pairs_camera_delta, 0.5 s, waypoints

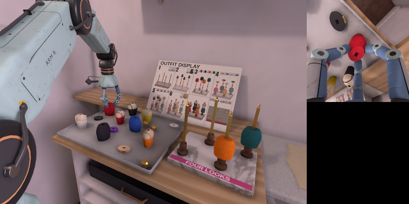R -220 6 862, -2 94 35, 29 -33 90, 32, tips 0 -25 146, 21 12 146, -20 12 146. Base. Camera 385, 3 -93 -36

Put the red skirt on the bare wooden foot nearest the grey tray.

position x=+4 y=-17 z=-10 grip=-16 thumb thumb_x=+0 thumb_y=+8 thumb_z=-3 index index_x=-8 index_y=-5 index_z=-3 middle middle_x=+7 middle_y=-4 middle_z=-3 | base forward=+0 left=+0 turn_left=+0.0
